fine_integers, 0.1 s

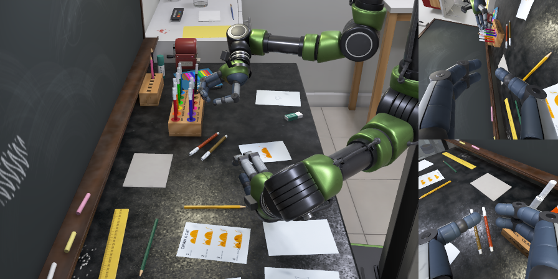R 500 -91 126, 54 70 -47, 80 -60 4, 20, tips 0 -19 130, 12 18 131, -12 18 131. L 377 262 159, 46 -87 -15, -14 10 -99, 22, tips 0 20 146, 12 -19 147, -12 -18 146. Base. Camera 326 1044 734, 13 -83 -54, -99 -14 -2
49973,-9112,12561,-21072,-10967,-13016,1962,0,-1890,12953,1152,1799,13051,-1151,1765,13054,37669,26181,15895,-6081,21136,-18482,2181,0,2014,14555,1152,-1905,14695,-1151,-1847,14633,0,0,0

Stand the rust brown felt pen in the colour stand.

49089,-4651,9754,-22357,-13364,-9747,1946,0,-1896,12947,1151,1809,13043,-1152,1759,13087,37685,26182,15890,-6080,21139,-18475,2166,0,1940,14562,1151,-1894,14700,-1151,-1859,14629,5,1,1
